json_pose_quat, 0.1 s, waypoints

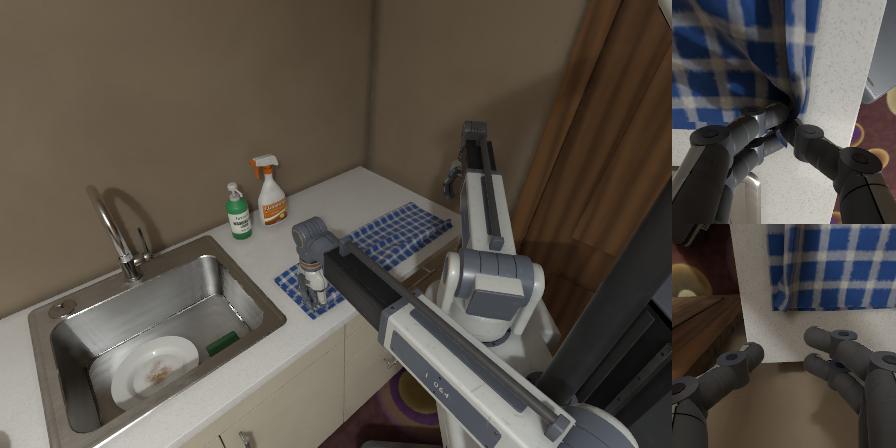R -28 -711 1025, 0 0 -100, 71 -70 1, 30, tips 0 -24 145, 12 23 147, -12 23 146. L 430 -273 946, 0 -1 -100, -71 70 0, 0, tips 0 6 146, 12 -5 148, -12 -5 147. Camera 323 340 1675, 6 -80 -60, -100 -7 -1
{"right": {"position": [-0.028, -0.711, 1.025], "rotation": [0.003, 0.923, 0.385, 0.001], "gripper": 0.030, "thumb": [0.000, -0.024, 0.145], "index": [0.012, 0.023, 0.147], "middle": [-0.012, 0.023, 0.146]}, "left": {"position": [0.430, -0.273, 0.946], "rotation": [0.000, 0.384, -0.923, 0.003], "gripper": 0.000, "thumb": [0.000, 0.006, 0.146], "index": [0.012, -0.005, 0.148], "middle": [-0.012, -0.005, 0.147]}}

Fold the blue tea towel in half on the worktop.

{"right": {"rotation": [0.006, 0.923, 0.385, -0.001], "index": [0.012, 0.024, 0.147], "middle": [-0.012, 0.022, 0.147]}, "left": {"position": [0.425, -0.262, 0.944], "thumb": [0.000, -0.029, 0.122], "index": [0.012, 0.024, 0.130], "middle": [-0.012, 0.022, 0.131]}}
